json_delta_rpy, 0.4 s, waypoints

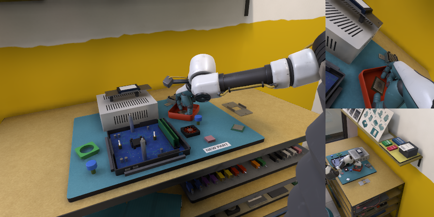R 364 -549 13, 2 -3 -100, 55 -83 3, 25, tips 17 19 106, 17 73 108, 6 44 64, -10 42 57, -22 41 52. Base. Camera 233 118 356, 28 -86 -42, -96 -27 -7

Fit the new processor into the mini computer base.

{"arm": {"position": {"x": -20.9, "y": 8.4, "z": 36.8}, "rotation": {"roll": 0.0, "pitch": -0.1, "yaw": -5.9}, "thumb": {"thumb_x": 0.0, "thumb_y": 0.1, "thumb_z": 0.3}, "index": {"index_x": 0.0, "index_y": 1.0, "index_z": 0.0}, "middle": {"middle_x": 0.0, "middle_y": -0.2, "middle_z": 6.3}, "ring": {"ring_x": 0.0, "ring_y": -1.5, "ring_z": 4.7}, "little": {"little_x": 0.0, "little_y": -1.0, "little_z": 4.0}}, "base": {"forward": -0.1, "left": 0.0, "turn_left": 0.0}}
